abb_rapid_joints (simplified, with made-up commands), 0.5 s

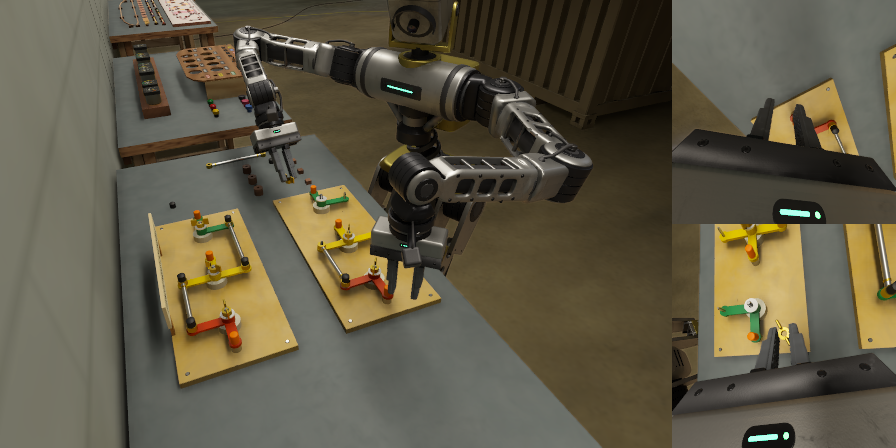R joints 109 69 -115 130 -79 44 -17, 369 -136 949, 19 58 -79, 95 -30 0, 15. L joints 86 49 -75 78 -95 101 50, 521 319 966, 1 0 -100, 38 -92 0, 28. Torso joints 375. Base. Camera 1008 621 1496, -60 -56 -58, -68 74 -1
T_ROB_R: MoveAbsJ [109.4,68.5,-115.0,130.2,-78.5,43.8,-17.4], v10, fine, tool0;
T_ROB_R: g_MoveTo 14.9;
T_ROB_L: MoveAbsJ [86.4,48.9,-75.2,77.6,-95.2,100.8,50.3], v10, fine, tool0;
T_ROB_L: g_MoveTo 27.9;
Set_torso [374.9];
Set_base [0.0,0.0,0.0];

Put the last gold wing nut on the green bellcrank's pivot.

T_ROB_R: MoveAbsJ [107.1,53.1,-114.7,130.2,-78.4,37.9,-16.7], v200, fine, tool0;
T_ROB_R: g_MoveTo 7.7;
T_ROB_L: MoveAbsJ [86.6,48.9,-75.2,77.6,-95.1,101.0,50.4], v10, fine, tool0;
Set_torso [373.4];
